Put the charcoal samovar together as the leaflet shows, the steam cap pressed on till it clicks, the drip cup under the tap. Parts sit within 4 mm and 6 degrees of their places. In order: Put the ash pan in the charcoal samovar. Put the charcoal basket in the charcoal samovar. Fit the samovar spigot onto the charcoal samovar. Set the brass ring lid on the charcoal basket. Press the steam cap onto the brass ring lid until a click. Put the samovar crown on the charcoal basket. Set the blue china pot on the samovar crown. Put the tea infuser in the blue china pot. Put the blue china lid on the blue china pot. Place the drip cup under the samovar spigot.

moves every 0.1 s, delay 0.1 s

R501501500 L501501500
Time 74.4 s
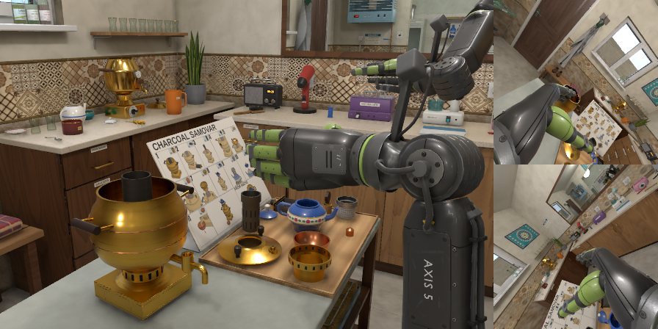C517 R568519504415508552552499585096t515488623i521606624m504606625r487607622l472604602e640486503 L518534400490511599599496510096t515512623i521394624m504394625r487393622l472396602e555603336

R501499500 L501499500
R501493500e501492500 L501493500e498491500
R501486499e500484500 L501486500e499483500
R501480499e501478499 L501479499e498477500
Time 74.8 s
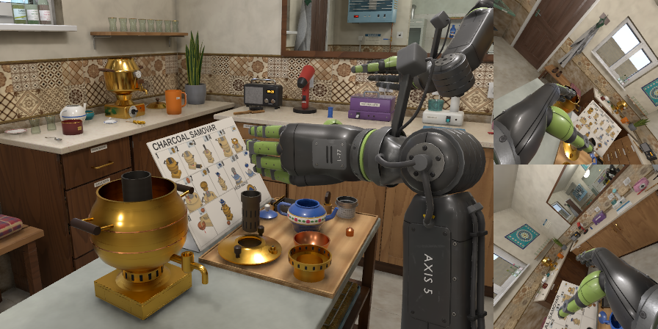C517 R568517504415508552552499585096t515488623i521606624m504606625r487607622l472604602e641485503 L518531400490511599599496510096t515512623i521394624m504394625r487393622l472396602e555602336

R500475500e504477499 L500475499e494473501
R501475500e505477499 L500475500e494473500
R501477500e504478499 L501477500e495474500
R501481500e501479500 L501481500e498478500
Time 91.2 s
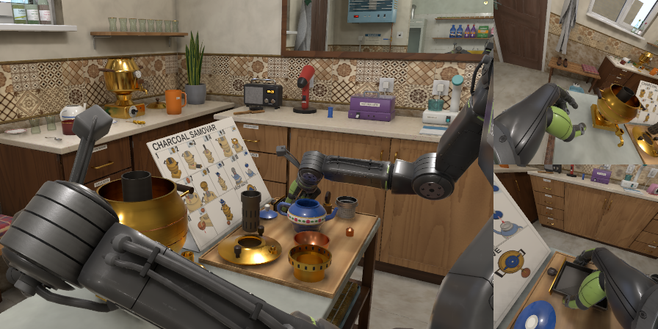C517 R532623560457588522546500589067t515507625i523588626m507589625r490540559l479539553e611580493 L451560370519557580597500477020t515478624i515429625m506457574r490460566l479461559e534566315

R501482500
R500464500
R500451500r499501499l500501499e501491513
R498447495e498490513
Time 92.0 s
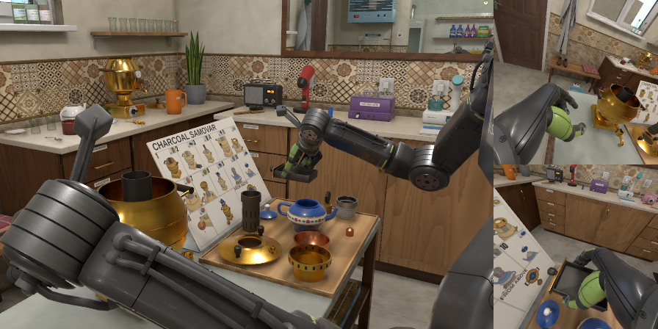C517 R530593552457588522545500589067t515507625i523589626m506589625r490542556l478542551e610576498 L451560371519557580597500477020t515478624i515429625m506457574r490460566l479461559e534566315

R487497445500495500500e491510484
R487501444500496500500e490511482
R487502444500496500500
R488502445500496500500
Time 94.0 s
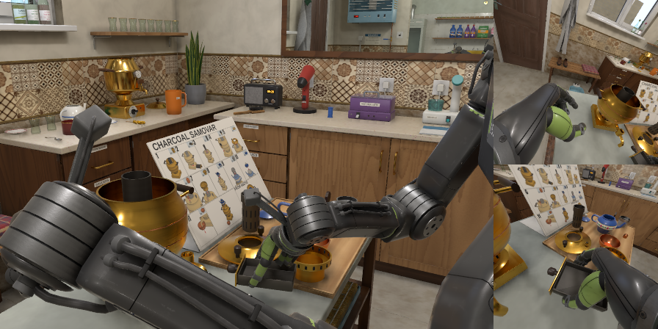C517 R506612441453588510520500598067t515507625i523588626m506589625r490542556l478542551e586586454 L451560370519557580597500477020t515478624i515429625m506457574r490460566l479461559e534566315

R502528500499500500500e498499503
R501521501
R501515501
R502510501
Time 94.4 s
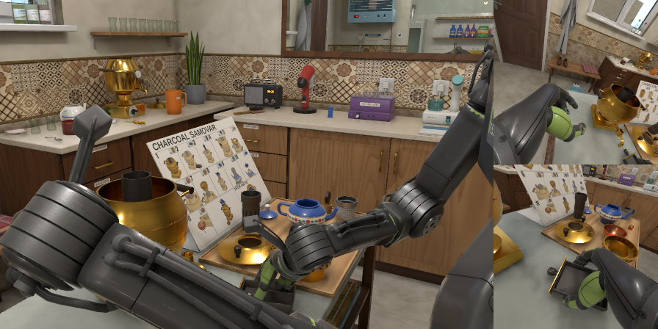C517 R505624441453588509520500598067t515507625i523589626m506589625r490542556l478542551e586586455 L451560370519557580597500477020t515478624i515429625m506457574r490460566l479461559e534566315

hold
hold
hold
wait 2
Rt500511500i500494500m500495500
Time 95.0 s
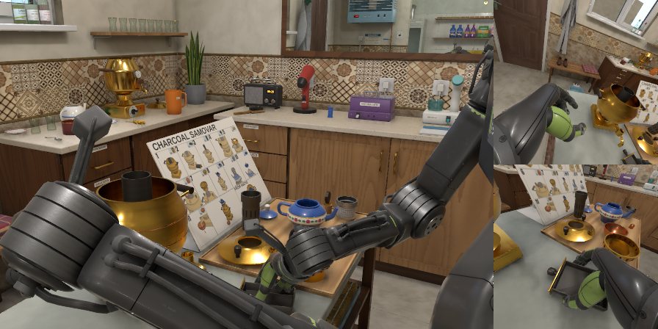C517 R506624441452587509520500598067t515507625i524589626m507589625r490542556l478542551e586586455 L451560370519557580597500477020t515478624i515429625m506457574r490460566l479461559e534566315

Rt500499500i500499500m500499500
Rt500498500i500502500m500502500
Rt500497500i500504500m500505500
R501503501500500500500t500490500i500511500m500511501r500499502l500499501
R501503501t500482498i500515499m499521501r500499504l501498505
Rt500486498m498521500l500499503
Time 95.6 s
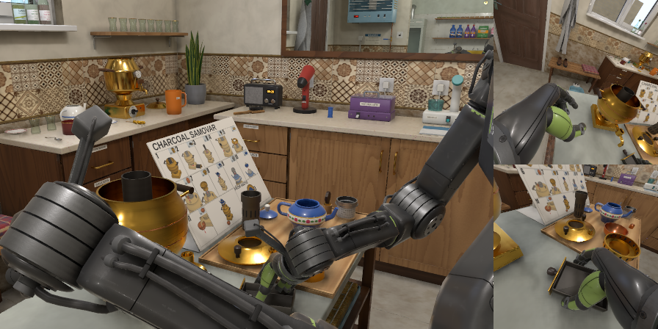C517 R506624440452587510520500598077t515501625i524595626m508592624r490542557l478542551e586586454 L451560370519557580597500477020t515478624i515429625m506457574r490460566l479461559e534566315

Rt500494499m497518499r500499506l501499505
Rm497510498l500499504
Rm498504499r500499505
R502502501m498499500r500500502
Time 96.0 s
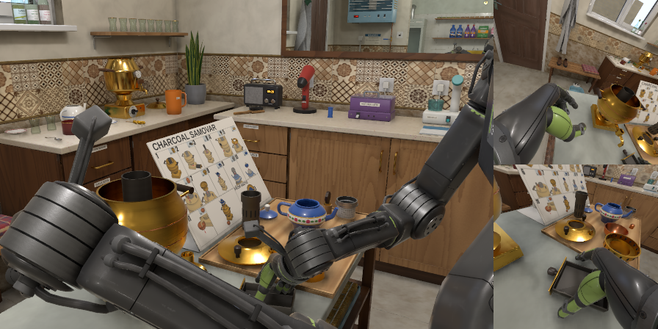C517 R505625441452587510520500598096t515488623i524606624m506615624r490541563l478540557e586586454 L451560370519557580597500477020t515478624i515429625m506457574r490460566l479461559e534566315

Rm498497501r500500502l501500501
Rm498495501
Rm498493501
R501495500m498492502
R501485499m499491502
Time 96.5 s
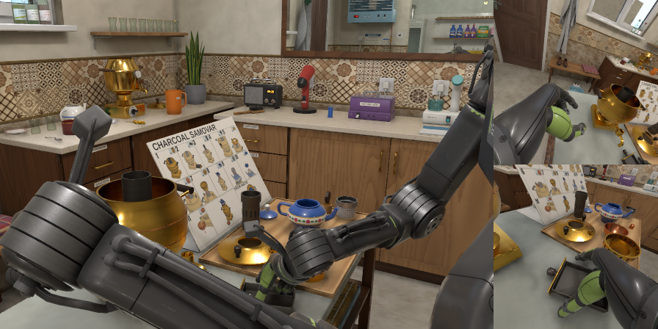C517 R506625441453588510520499598096t515488623i524605624m506613624r490540566l479539559e586586455 L451560370519557580597500477020t515478624i515429625m506457574r490460566l479461559e534566315

R500478500499498500500
R500478501500493500500m501499500
R501482502500487501500
R501486502500483501500m501501500e505499526
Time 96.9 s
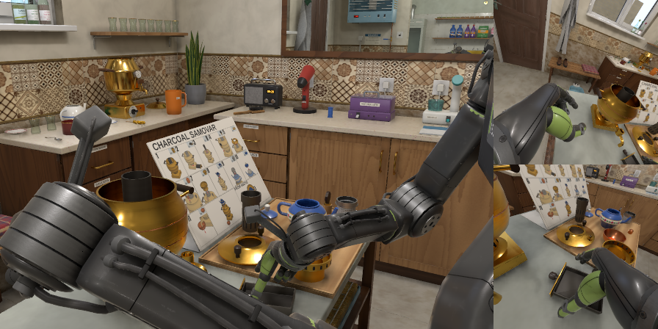C517 R506617440452588507515500599096t515488623i524605624m505606626r490540566l479539559e586585457 L451560370519557580597500477020t515478624i515429625m506457574r490460566l479461559e534566315

R501489503500481501500e505498528
R500490503500481501500e506497527
R500493502500481501500e507496526
R501496502500481501500
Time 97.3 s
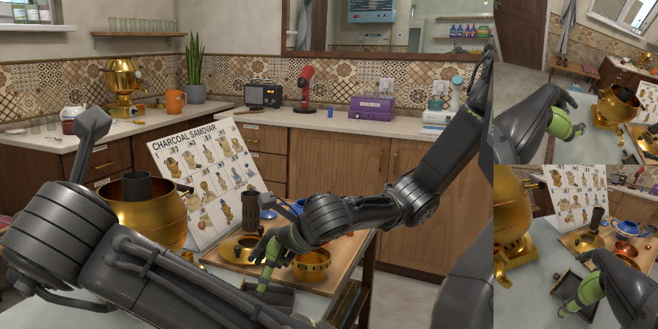C517 R506611441451587493485500599096t515488623i524605624m506607626r490540566l479539559e590584471 L451560370519557580597500477020t515478624i515429625m506457574r490460566l479461559e534566315

R501498502500481501500
R501499502500481500500
R501499502500481500500
R500499502500481501500e507489526
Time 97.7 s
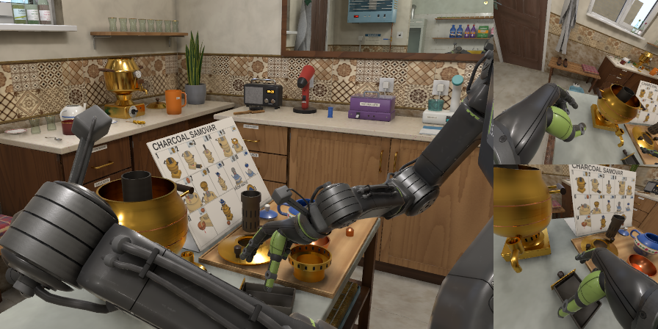C517 R506610441454587482461499592096t515488623i524605624m506607626r490540566l479539559e593583479 L451560370519557580597500477020t515478624i515429625m506457574r490460566l479461559e534566315

R500500502501481501500
R500501503501481501500
R500500502500481501500
R500500502500481501500
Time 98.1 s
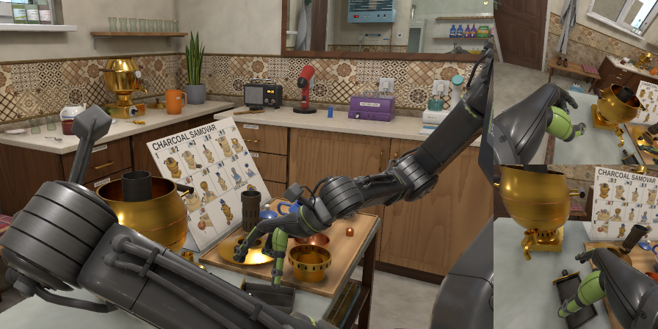C517 R506610441461587469434497575096t515488623i524605624m506607626r490540566l479539559e597577492 L451560370519557580597500477020t515478624i515429625m506457574r490460566l479461559e534566315

R500500502500481501500e503484523
R500500502500481501500
R500500502500481501500
R499500502501481500500
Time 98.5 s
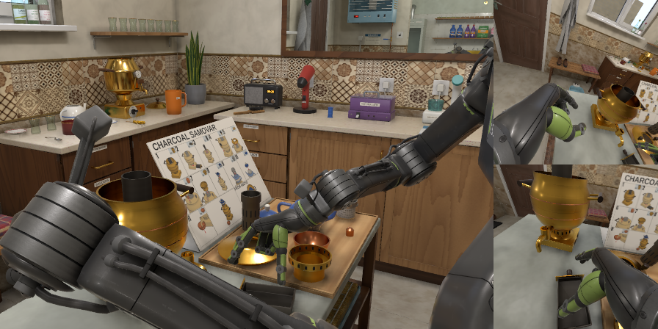C517 R506610441470587460416495553096t515488623i524605624m506607626r490540566l479539559e599571501 L451560370519557580597500477020t515478624i515429625m506457574r490460566l479461559e534566315

R500500502501482500500
R499500501501482501500e494479517
R500500501501481501500
R499500501501480500500
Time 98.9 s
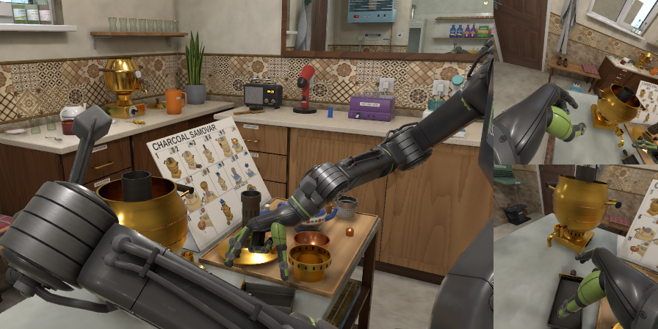C517 R506610441480587456405494531096t515488623i524605624m506607626r490540566l479539559e598565506 L451560370519557580597500477020t515478624i515429625m506457574r490460566l479461559e534566315

R500500500501481500500
R500500501501481500500
R500500500501481500500
R499499500501481501500
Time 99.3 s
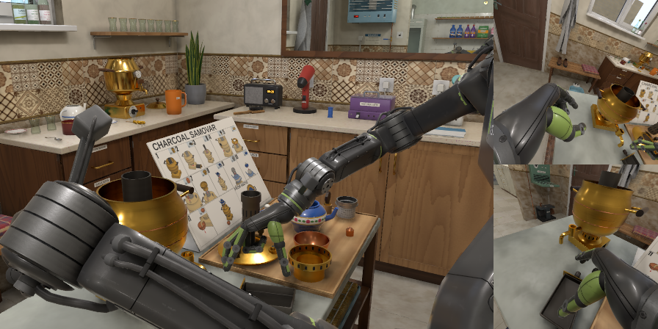C517 R506610441493588454400494503096t515488623i524605624m506607626r490540566l479539559e593555511 L451560370519557580597500477020t515478624i515429625m506457574r490460566l479461559e534566315

R499500500501481501500
R500500500501481500500
R500501500501481500500
R500501499501481501500
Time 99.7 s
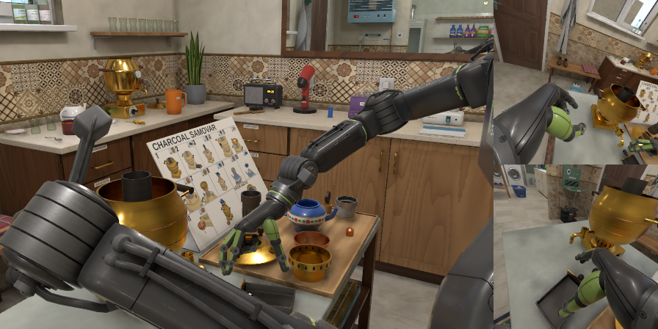C517 R506610441505589455403493475096t515488623i524605624m506607626r490540566l479539559e585544512 L451560370519557580597500477020t515478624i515429625m506457574r490460566l479461559e534566315

R501501498501481501500
R501501498501480500500
R501502498502480500500
R501502498502481501500
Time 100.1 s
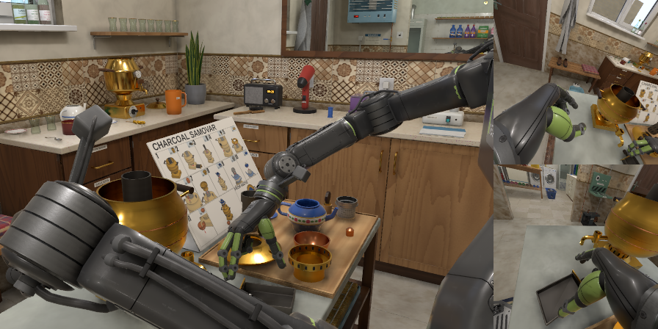C517 R506610441517590460414493449096t515488623i524605624m506607626r490540566l479539559e581546509 L451560370519557580597500477020t515478624i515429625m506457574r490460566l479461559e534566315

R501503498502481500500e484501486
R501503499502481500500
R501503499502481501500
R501503499502481501500
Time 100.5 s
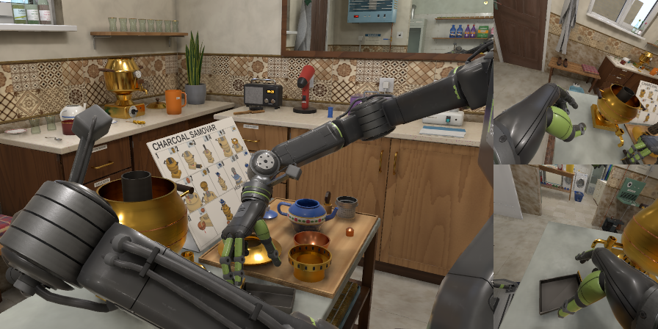C517 R506611441526591469432495427096t515488623i524605624m506607626r490540566l479539559e575548503 L451560370519557580597500477020t515478624i515429625m506457574r490460566l479461559e534566315

R501503499502481500500
R500503499503481500500
R501503499503481500500
R501503498502481500500
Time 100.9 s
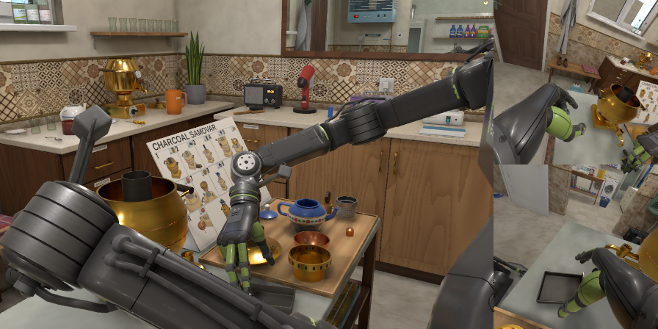C517 R506613441533593483459498409096t515488623i524605624m506607626r490540566l479539559e565548492 L451560370519557580597500477020t515478624i515429625m506457574r490460566l479461559e534566315

R502503499502484500500
R502502499501489501500
R502501501501493501500
hold
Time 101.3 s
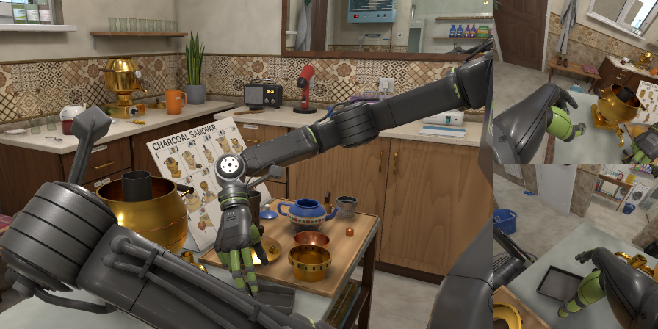C517 R506614441536593492479499402096t515488623i524605624m506607626r490540566l479539559e560548486 L451560370519557580597500477020t515478624i515429625m506457574r490460566l479461559e534566315

R501501501
R501501500
hold
hold
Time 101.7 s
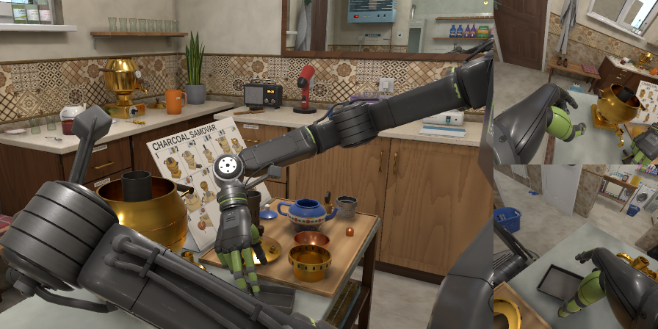C517 R506614441536593493480500402096t515488623i524605624m506607626r490540566l479539559e560548486 L451560370519557580597500477020t515478624i515429625m506457574r490460566l479461559e534566315

hold
hold
R502501501
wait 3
R503507501t500505501i500495501m500495500
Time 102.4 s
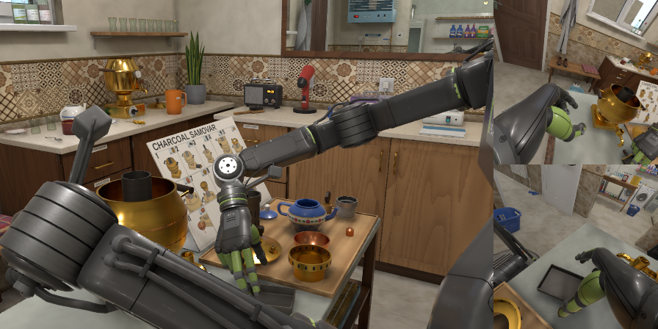C517 R506614441536593493480500402096t515488623i524605624m506607626r490540566l479539559e560548486 L451560370519557580597500477020t515478624i515429625m506457574r490460566l479461559e534566315

R504514502i500495501
R504516502m500496500
R503515501t499504501i500503499m501500500r500500499
R503516500t500509502i500502499m500497500r500500498l500500499e497503493
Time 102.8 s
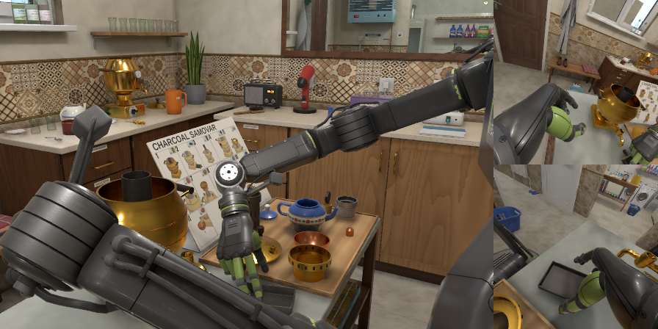C517 R507618441536593493480500402092t515493624i523597627m506602626r490540566l479539559e561550484 L451560370519557580597500477020t515478624i515429625m506457574r490460566l479461559e534566315

R503516501t500502500i500506498m500499500r500500499l500500501e497503492
R501514501t500504501i500504499m500497500l500500499
R502511500t500495499i501504498m500500499r500500501l500500501
R502507500t500495499
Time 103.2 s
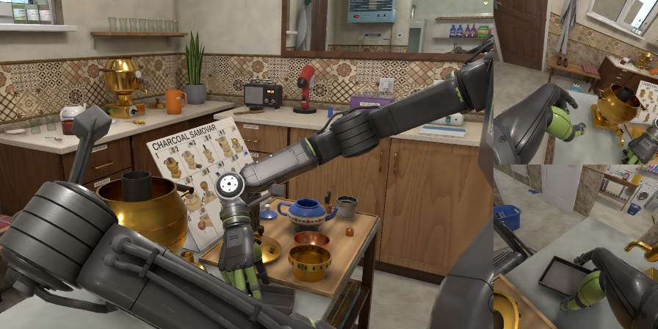C517 R508625441536593493480500402086t515498625i523599627m506600625r490540565l479539559e560553480 L451560370519557580597500477020t515478624i515429625m506457574r490460566l479461559e534566315

Rm500501500
Rm499501501
hold
R502503501t500506500i500502498m499493501
Rt500513500i500496498m499487500
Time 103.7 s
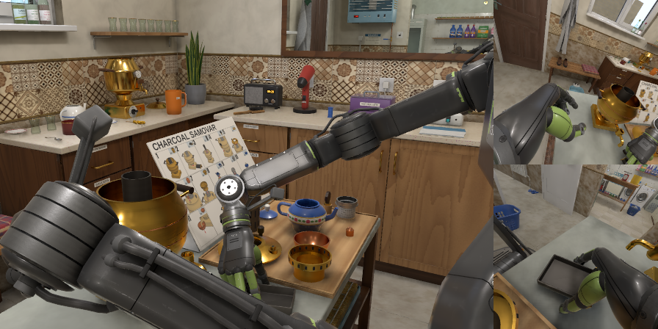C517 R507625441535593492480499402090t515493624i524596627m507599625r490540566l479539560e560553480 L451560370519557580597500477020t515478624i515429625m506457574r490460566l479461559e534566315

Rt500512500
Rt500511500i500496498m499488500
Rt500504500i500492499m499489501
Ri500499500m499498500
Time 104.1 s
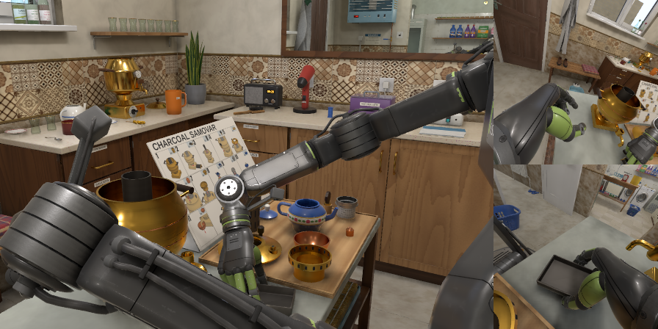C517 R507625441535593492480499402069t515506624i524590625m507590625r490540566l479539560e560553480 L451560370519557580597500477020t515478624i515429625m506457574r490460566l479461559e534566315

Rt500511500i500497501m499494500r500500498l500500498
Rt501521499i500494501m499491499r500500497
Rt501523498i499490500m499488499r500500497l501500497
Ri499489500m499487499r500500497
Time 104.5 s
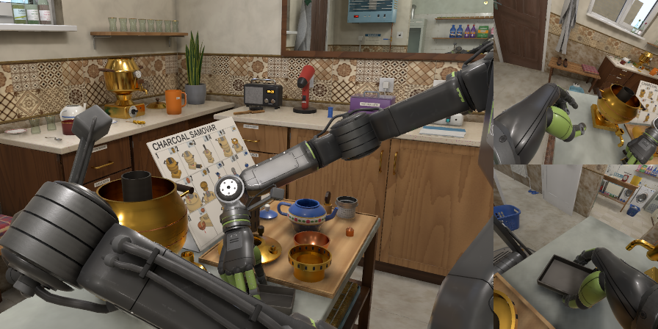C517 R507625441535593492480499402067t515508625i524591626m507591625r490540564l478539558e560553480 L451560370519557580597500477020t515478624i515429625m506457574r490460566l479461559e534566315

Rm499486499r500500497l501501498
Rr500500497l501500498
Rr500500497l500500498
R502501502
R501492502501502500500r500501497l500500498
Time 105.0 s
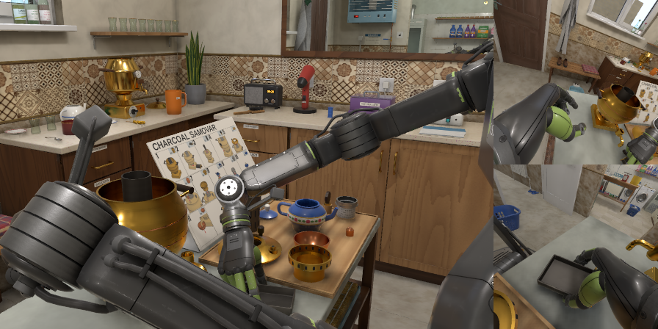C517 R507625441535593492480499402067t515509625i524590626m507590625r490540560l479540554e560553480 L451560370519557580597500477020t515478624i515429625m506457574r490460566l479461559e534566315

R501481502501504500500
R501472501501510500500m500488499l500501498
R501470501501516500500
R501470502500518500500r499501499l500501499e516484533
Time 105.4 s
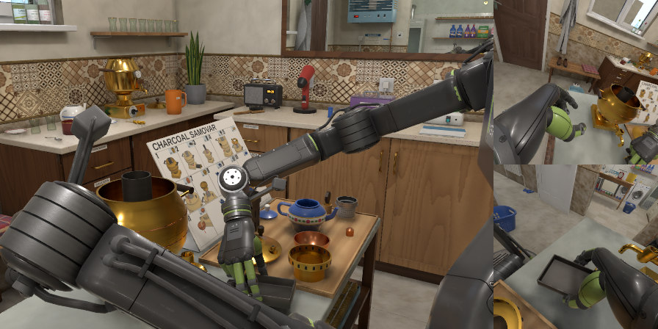C517 R507617441534593490470501405067t515508625i523590626m506590625r490541557l479540552e565549492 L451560370519557580597500477020t515478624i515429625m506457574r490460566l479461559e534566315

R501471502499518500500e515483529
R500473503500519500500
R499475505500519500500r500502499l500501499
R498477509499519500500
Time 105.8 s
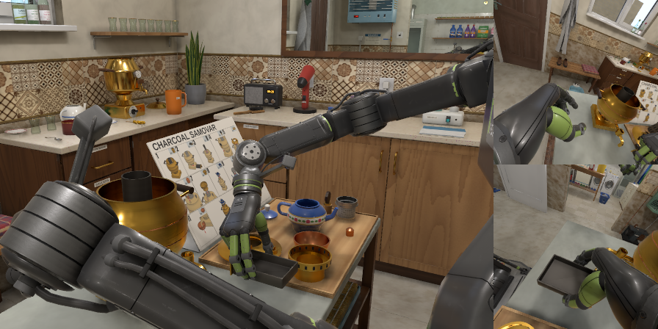C517 R507605442530593481445501417067t515508625i523590626m506590625r490542556l478541552e572542504 L451560370519557580597500477020t515478624i515429625m506457574r490460566l479461559e534566315

R496479514499519500500
R490484521500518500500
R486492525500518500500
R484499525500519500500
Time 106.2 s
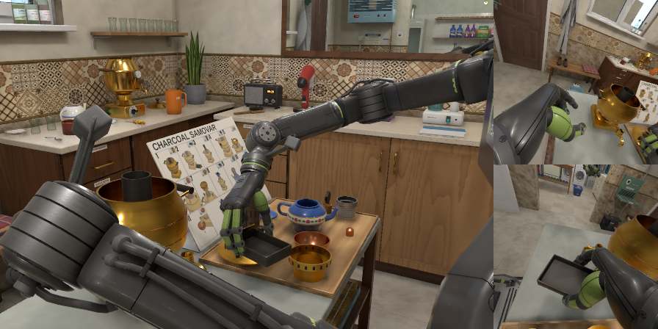C517 R504597449524593473424500435067t515508625i523590626m506590625r490543556l478542551e577538510 L451560370519557580597500477020t515478624i515429625m506457574r490460566l479461559e534566315

R484504523500519500500e502495504
R485507519500518500500e502494503
R485508517500518501500
R485509517500519501500
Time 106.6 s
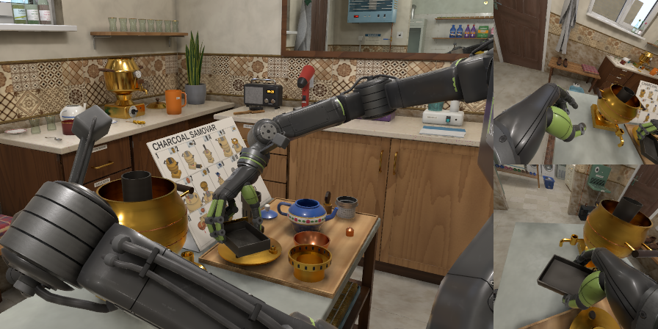C517 R496599457516593467409501458067t515508625i523590626m506590625r490543556l478542551e579536512 L451560370519557580597500477020t515478624i515429625m506457574r490460566l479461559e534566315

R484511518500519500500
R483512518501518500500
R482512518501518500500
R482512517500519501500
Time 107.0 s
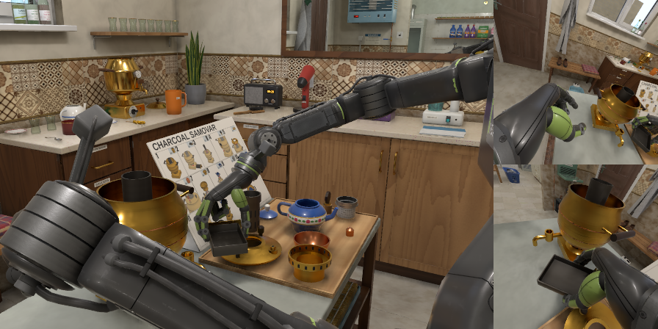C517 R488603465506593464401501484067t515508625i523590626m506590625r490543556l478542551e577536511 L451560370519557580597500477020t515478624i515429625m506457574r490460566l479461559e534566315

R483512517500519501500
R483512518501519500500e489497492
R483512517501519500500e486498490
R484511516500519500500
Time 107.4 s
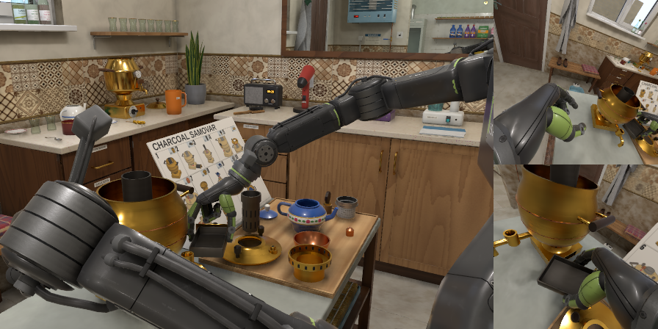C517 R480608471497593464400501509067t515508625i523590626m506590625r490543556l478542551e574536508 L451560370519557580597500477020t515478624i515429625m506457574r490460566l479461559e534566315

R486511514500519500500
R489510513500519500500
R490511511500518501500
R489514512501516501500
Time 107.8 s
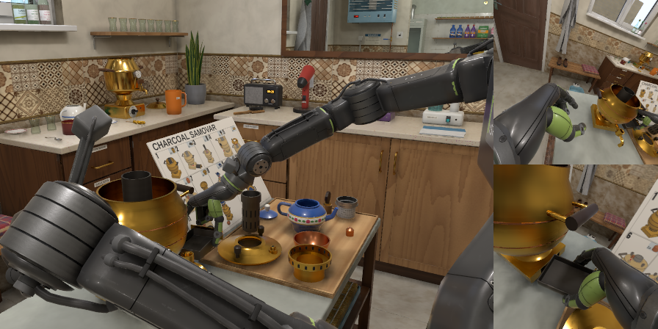C517 R473612477488593466407501536067t515508625i523590626m506590625r490543556l478542551e571538504 L451560370519557580597500477020t515478624i515429625m506457574r490460566l479461559e534566315

R489517511501512500500
R494516507500509500500
R499512503500507500500
hold
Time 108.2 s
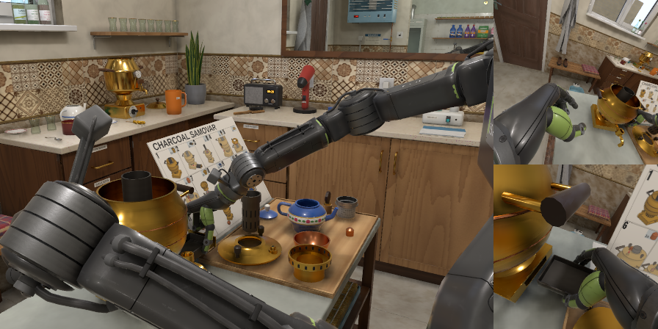C517 R468619481481593469416501554067t515508625i523590626m507590625r490543556l478542551e567545498 L451560370519557580597500477020t515478624i515429625m506457574r490460566l479461559e534566315

R502501500
hold
hold
hold
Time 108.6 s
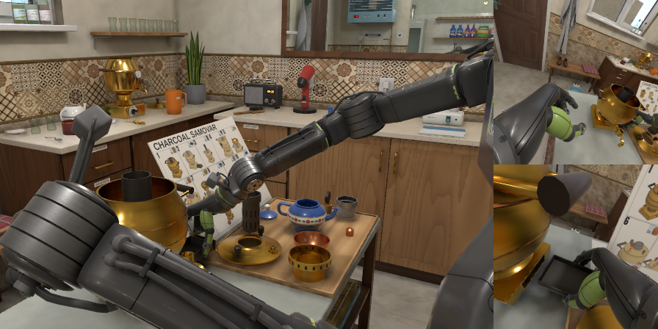C517 R468620482480593470417500555067t515508625i523590626m506590625r490543556l478542551e567545498 L451560370519557580597500477020t515478624i515429625m506457574r490460566l479461559e534566315

R501503496500500501500
R502506493500500502500
R502507490
R501506491500499502500
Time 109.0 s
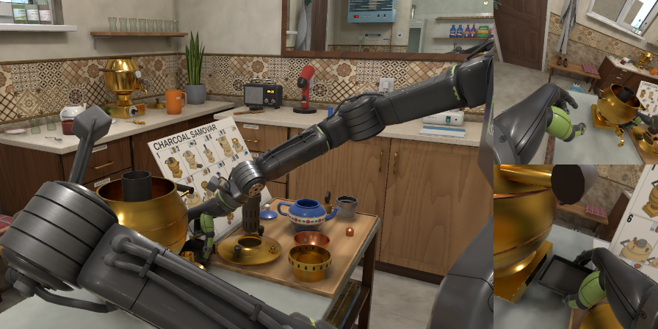C517 R468622479479593470417499555067t515508625i523590626m506590625r490543556l478542551e567547497 L451560370519557580597500477020t515478624i515429625m506457574r490460566l479461559e534566315

R499504491500499502500
R498503492
R497502491
R496502491
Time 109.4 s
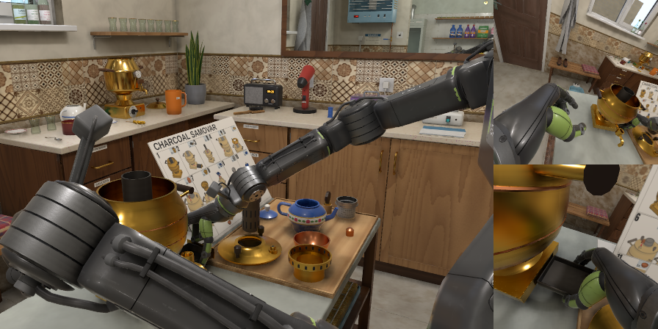C517 R467623476478593470416498555067t515508625i523590626m506590625r490543556l478542551e567548495 L451560370519557580597500477020t515478624i515429625m506457574r490460566l479461559e534566315

R494502489
R491502483e488499486
R487502477t506523498i500491500
R485501475499499501500
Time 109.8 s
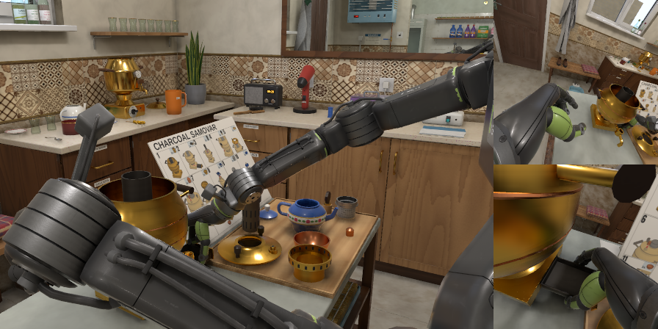C517 R464623472478593470417498555067t510507624i523589626m506589625r490543556l478542551e563548490 L451560371519557580597500477020t515478624i515429625m506457574r490460566l479461559e534566315

R490499481t510523498
hold
R498499492
hold
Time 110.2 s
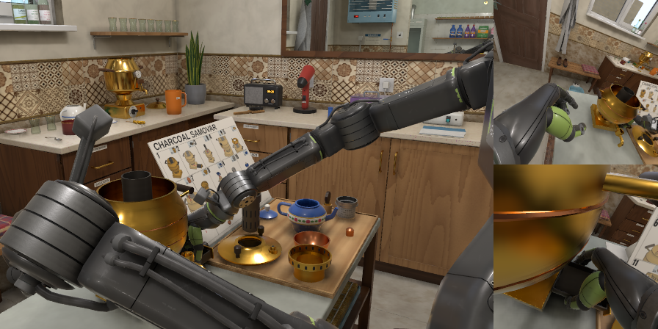C517 R462623469478593470417498555067t511507624i523589626m506589625r490543556l478542551e561549487 L451560371519557580597500477020t515478624i515429625m506457574r490460566l479461559e534566315

Rt511523498
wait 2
R500499496
R503499500498499501500
R505499503
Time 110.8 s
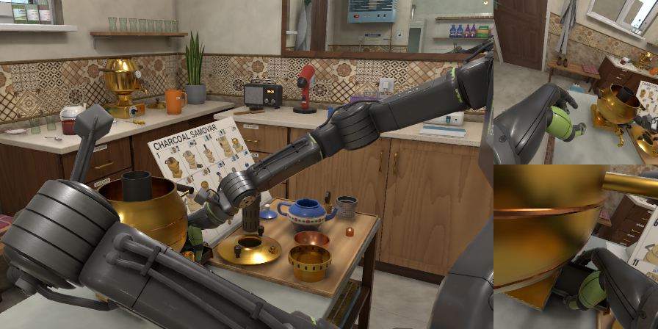C517 R462624469478593470416498555067t513507624i523589626m506589625r490543556l478542551e562549488 L451560371519557580597500477020t515478624i515429625m506457574r490460566l479461559e534566315

R506499505
R504498503499499501500
R501499500t500523498i499490500
R496500493
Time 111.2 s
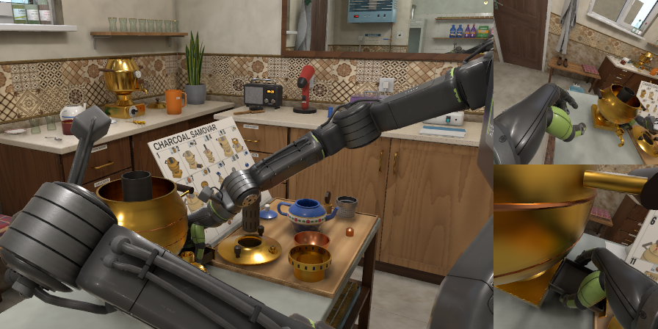C517 R463623470478592468416498554067t520507624i523590625m506588625r490543556l478542551e563549490 L451560370519557580597500477020t515478624i515429625m506457574r490460566l479461559e534566315

R493501488t497522498
R495501490
R499500497
hold
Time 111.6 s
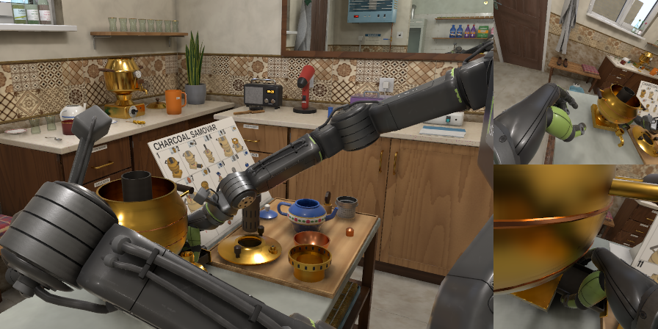C517 R461623466478592468416498554067t517508624i523590625m506589625r490543556l478542551e561549487 L451560370519557580597500477020t515478624i515429625m506457574r490460566l479461559e534566315

hold
hold
Rt499522498
hold
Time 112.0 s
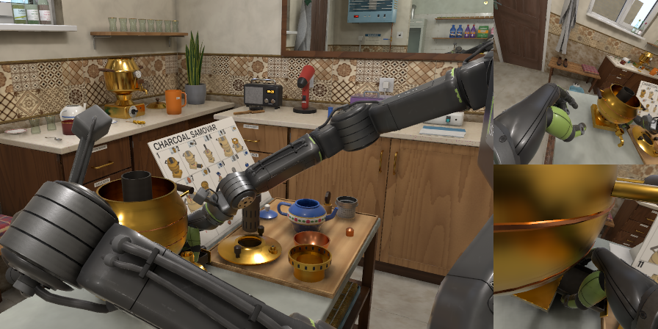C517 R461623467477592468416498554067t517508624i523590625m506589625r490543556l478542551e561549487 L451560370519557580597500477020t515478624i515429625m506457574r490460566l479461559e534566315

hold
Rt500511499i500495500m500494499
Rt501500500i500501500m500499500
Rt501498500i500502500m500502500
Rt501496500i500504500m500504500
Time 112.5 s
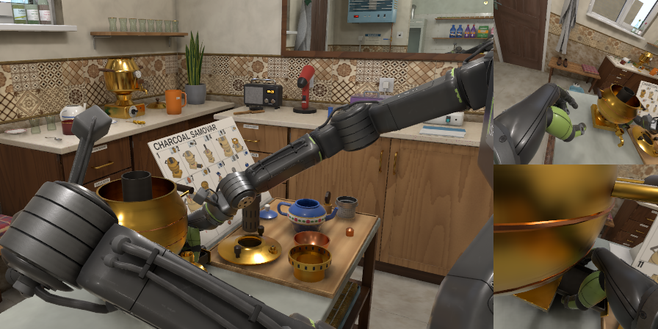C517 R461623467477592468416498554070t517505624i523591625m506590625r490543556l478542551e561549487 L451560370519557580597500477020t515478624i515429625m506457574r490460566l479461559e534566315

Rt500489500i500510500m500510500r500499502l500499501
Rt499487500i500506501m500510500r500496504l501497503
Rt498491500i501505500r500499505l500499504
Rt499498500i501501500m500502500r500499503l501499503
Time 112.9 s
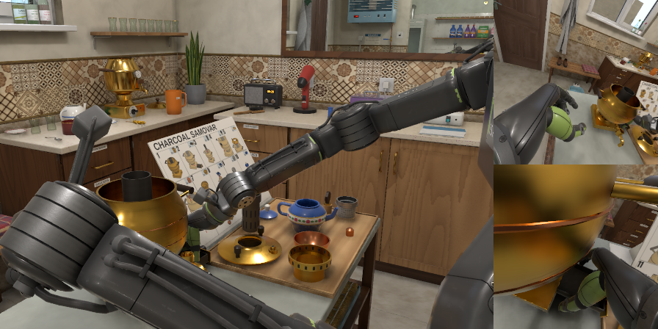C517 R461623467477592468416498554093t516492624i523599626m506600625r490541559l478540554e561549487 L451560370519557580597500477020t515478624i515429625m506457574r490460566l479461559e534566315

Rr500501504l500501504
Rr500500504l501499504
R503495502l501499504
R507483505r500500502e504487516
